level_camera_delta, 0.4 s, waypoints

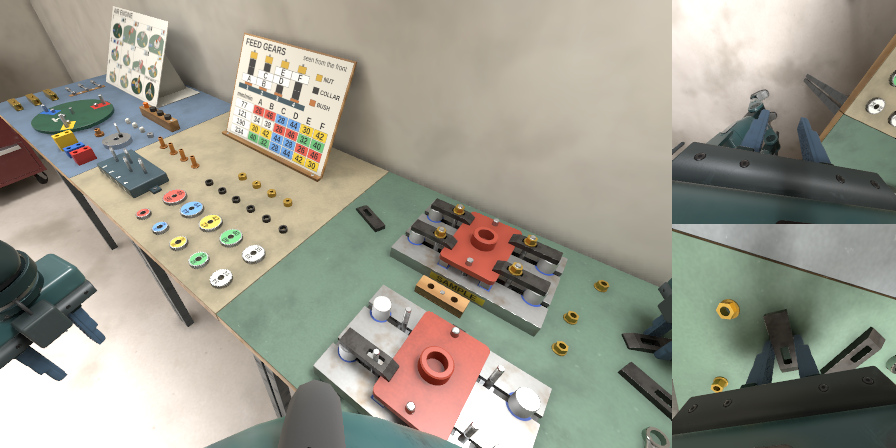R 551 532 266, 0 100 0, -20 0 -98, 28. L -324 395 186, 0 100 1, 46 -1 89, 41. Base. Camera 1407, 0 69 72, 100 0 0

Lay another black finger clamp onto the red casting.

R487446498500500500488 L500500500500500500500 B500500500
